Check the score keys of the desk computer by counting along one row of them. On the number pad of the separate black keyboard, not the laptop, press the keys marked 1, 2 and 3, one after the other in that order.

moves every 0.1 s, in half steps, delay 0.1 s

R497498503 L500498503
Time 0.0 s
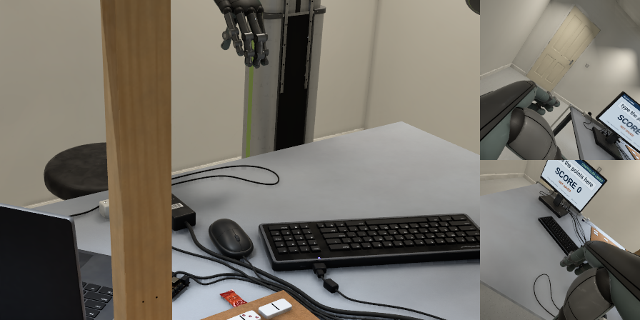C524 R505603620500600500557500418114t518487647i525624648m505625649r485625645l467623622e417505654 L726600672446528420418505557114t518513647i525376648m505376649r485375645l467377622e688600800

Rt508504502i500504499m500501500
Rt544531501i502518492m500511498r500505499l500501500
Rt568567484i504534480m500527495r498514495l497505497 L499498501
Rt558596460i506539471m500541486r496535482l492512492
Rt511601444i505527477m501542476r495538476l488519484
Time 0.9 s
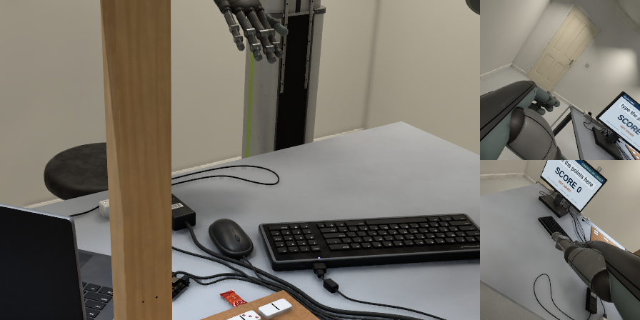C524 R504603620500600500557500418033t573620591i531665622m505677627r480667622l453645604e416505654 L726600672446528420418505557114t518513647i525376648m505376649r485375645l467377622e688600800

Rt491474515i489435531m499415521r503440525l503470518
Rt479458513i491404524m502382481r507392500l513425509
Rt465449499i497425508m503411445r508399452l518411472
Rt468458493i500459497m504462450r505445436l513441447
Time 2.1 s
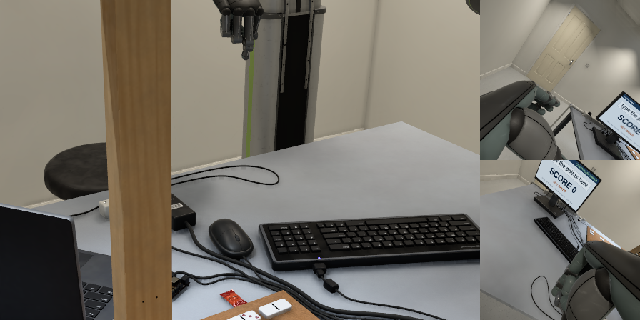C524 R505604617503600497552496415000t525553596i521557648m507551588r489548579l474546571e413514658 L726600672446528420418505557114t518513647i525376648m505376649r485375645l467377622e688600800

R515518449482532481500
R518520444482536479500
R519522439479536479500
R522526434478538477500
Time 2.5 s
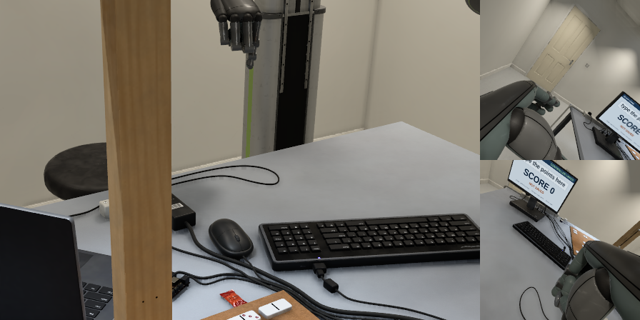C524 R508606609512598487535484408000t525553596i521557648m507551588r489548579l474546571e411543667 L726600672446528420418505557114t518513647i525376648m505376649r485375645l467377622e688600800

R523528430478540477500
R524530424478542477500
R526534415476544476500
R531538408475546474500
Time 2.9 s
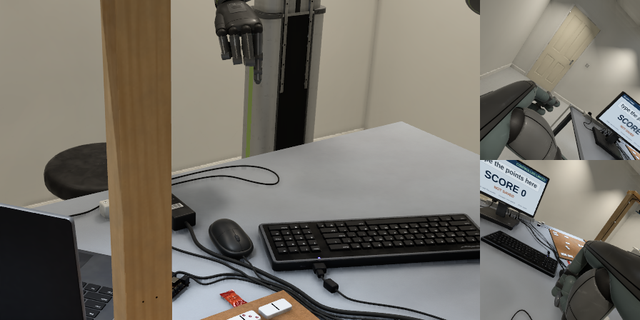C524 R512611596520594472512470405000t525553596i521557648m507551588r489548579l474546571e421575675 L726600672446528420418505557114t518513647i525376648m505376649r485375645l467377622e688600800

R535546399473548473500
R538550390473548473500
R540556383473548473500
R541560379475548474500
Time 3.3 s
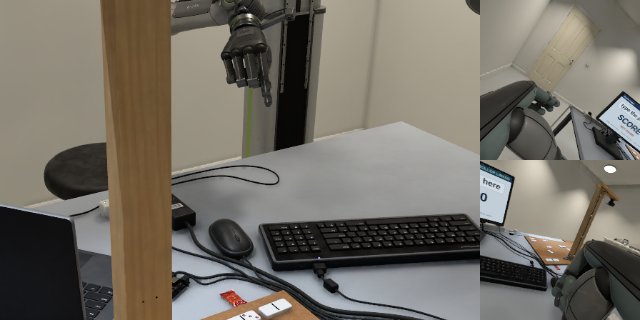C524 R518617579524586455482458411000t525553596i521557648m507551588r489548579l474546571e443601680 L726600672446528420418505557114t518513647i525376648m505376649r485375645l467377622e688600800

R543566377473544476500
R544570376476542478500
R544572379478538480500
R542574383480532483500
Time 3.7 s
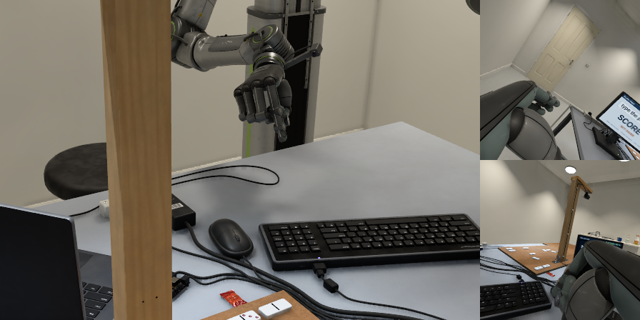C524 R524628558522576438454452425000t525553596i521557648m507551588r489548579l474546571e469616676 L726600672446528420418505557114t518513647i525376648m505376649r485375645l467377622e688600800

R538574390483528486500
R534574400486522489500
R528568414492516491500
R522560431494512494500
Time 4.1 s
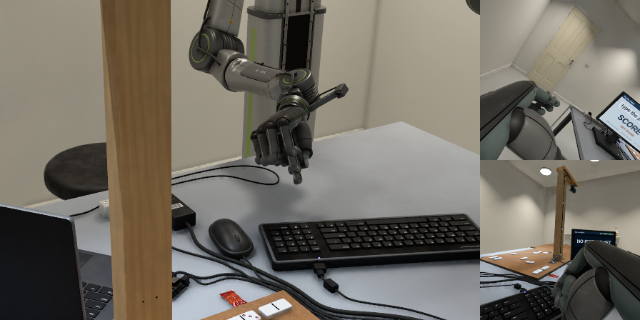C524 R531640539518567428438451439000t525553596i521557648m507551588r489548579l474546571e490617666 L726600672446528420418505557114t518513647i525376648m505376649r485375645l467377622e688600801

R513546448496508496500
R506534463
R502520479
R499510490
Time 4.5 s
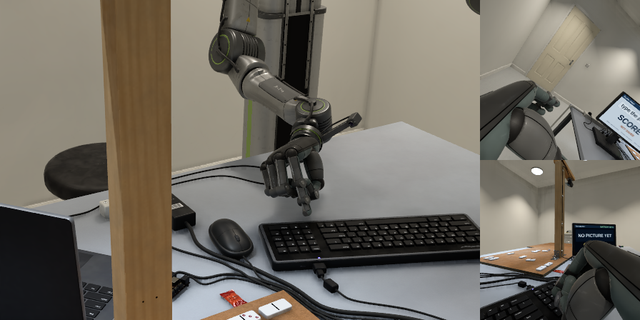C524 R535649528516565426434451443000t525553596i521557648m507551588r489548579l474546571e501615657 L726600672446528420418505557114t518513647i525376648m505376649r485375645l467377622e688600801

hold
hold
hold
hold
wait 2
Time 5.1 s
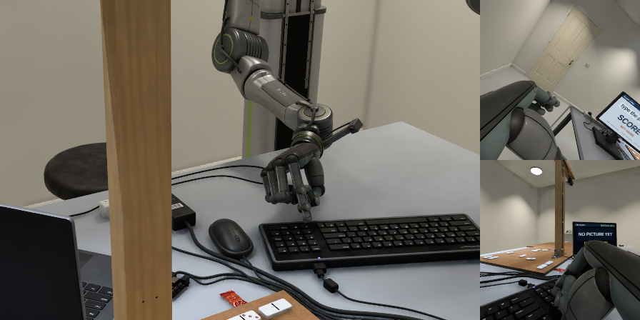C524 R535650527516565425433451444000t525553596i521557648m507551588r489548579l474546571e502614656 L726600672446528420418505557114t518513647i525376648m505376649r485375645l467377622e688600801

R497496500
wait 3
R499508501
R500520500
R500530500
R500532500
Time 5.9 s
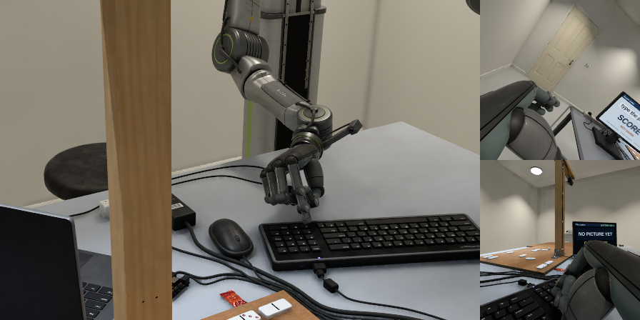C524 R535651527516565425434451444000t525553596i521557648m507551588r489548579l474546571e503614655 L726600672446528420418505557114t518513647i525376648m505376649r485375645l467377622e688600801

R499522501
R499510501
R497492503500502500500i500498499
R496482501
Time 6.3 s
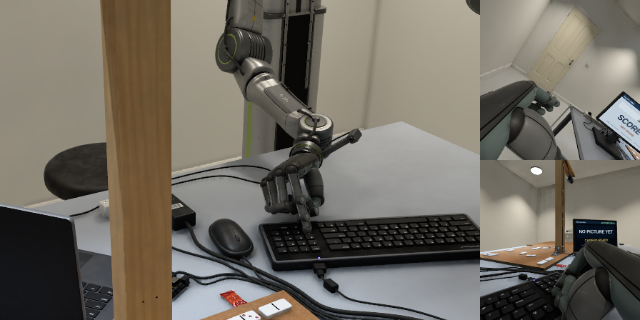C524 R535655527516564425434451444000t525553596i521558648m507551588r489548579l474546571e504614655 L726600672446528420418505557114t518513647i525376648m505376649r485375645l467377622e688600801

R487476498
R477478497
R472490497i500499500
R473504498
